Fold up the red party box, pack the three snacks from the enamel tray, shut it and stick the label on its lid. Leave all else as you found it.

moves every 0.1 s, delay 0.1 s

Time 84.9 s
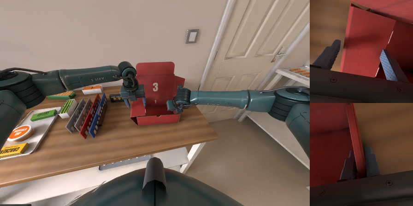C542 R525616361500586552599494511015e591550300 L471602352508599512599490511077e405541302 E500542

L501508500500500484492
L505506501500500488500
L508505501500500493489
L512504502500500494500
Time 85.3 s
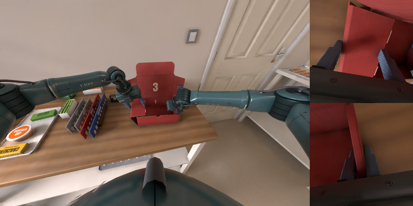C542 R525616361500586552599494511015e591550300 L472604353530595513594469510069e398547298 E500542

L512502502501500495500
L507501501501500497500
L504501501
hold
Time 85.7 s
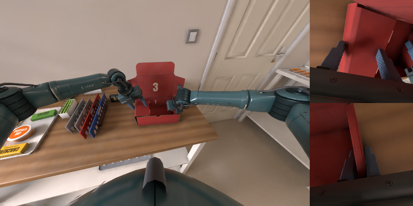C542 R525616361500586552599494511015e591550300 L475605353536592514592462510060e398548298 E500542

hold
hold
L500503501501500507495
L500505502502500514500
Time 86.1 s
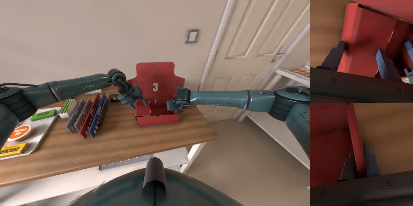C542 R525616361500586552599494511015e591550300 L476605353536592514592463510060e398549298 E500542

L501506503502499518500
L500506503502498518500
L499506503504498517500
L498507503506499515488
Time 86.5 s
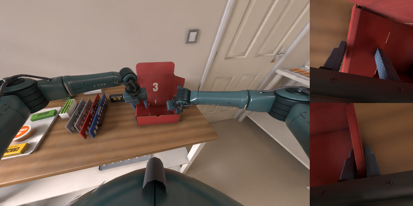C542 R525616361500586552599494511015e590550300 L476607354511598517599487510055e406545303 E500542

L496508503509499512500
L495510503512500509485
L493510503515500506500
L494509503516500505490
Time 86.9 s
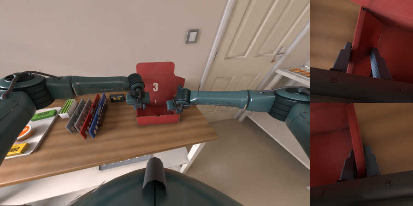C542 R525616361500586552599494511015e591550300 L474610355495595531599502510034e411542305 E500542

L494508502517500505500
L495506501516501505490
L495504500510500503490
L494505500503499502490
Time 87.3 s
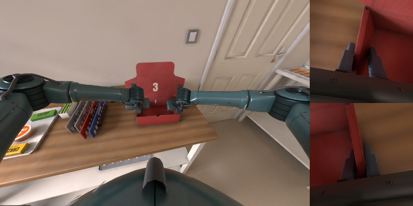C542 R525615361500586552599494511015e591550301 L472612355491585552599505509025e409543304 E500542

L493506500500499502490
L493506500500499503490
L493507500499499503490
L494507500499498504490
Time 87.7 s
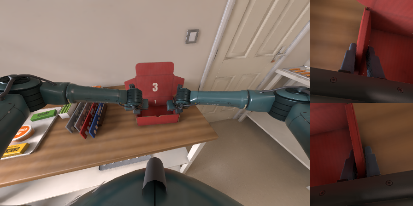C542 R525615361500586552599494511015e590550301 L471611355493584554600503509020e407543303 E500542

L494507500499498504490
hold
hold
R500504501
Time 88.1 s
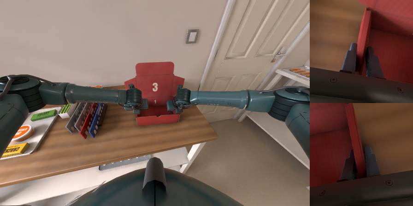C542 R525616361500586552599494511015e590550301 L471611355493584554600502510017e407543303 E500542

hold
L495505500
L495502500
L495500500
hold
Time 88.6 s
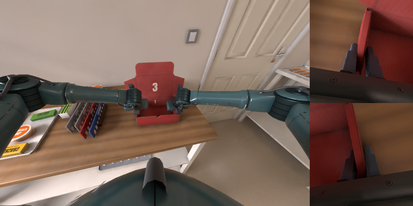C542 R525615361499586552599494511015e590550301 L471611355492584554599503510016e407543303 E500542

L497501501499500504492
L497502501499500503493
L497502501499499503493
L497502500499499503493
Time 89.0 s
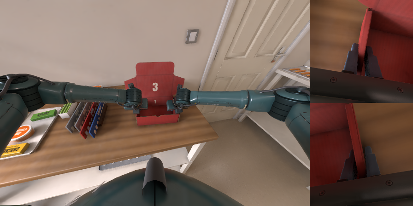C542 R525615361499586552599494511015e590550301 L470611355492584554599503510013e407543303 E500542

L498502500499499503494
L499502501499500503495
L499502501499500502495
L499502501499500502495
hold
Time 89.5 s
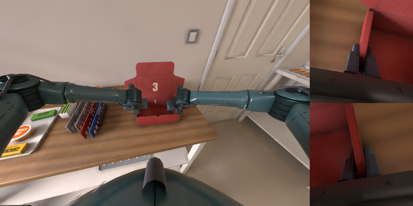C542 R525616361500586552599494511015e590550301 L470611355491584553599504510009e407543303 E500542

hold
L499505501499499503507
L499509501
L500512501499500502507
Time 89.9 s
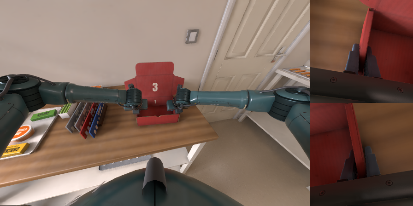C542 R525616361500586552599494511015e590550301 L470611355490584553599505510010e407543303 E500542

L500516501
L500520501
L500518501499499501507
L500517500
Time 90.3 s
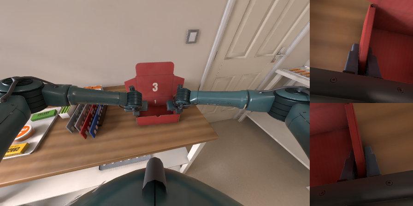C542 R525615362500586552599494511015e590550301 L470615355491584553599505510012e408544303 E500542

L500515500
L500517500
L500519501500500502500
L500518501
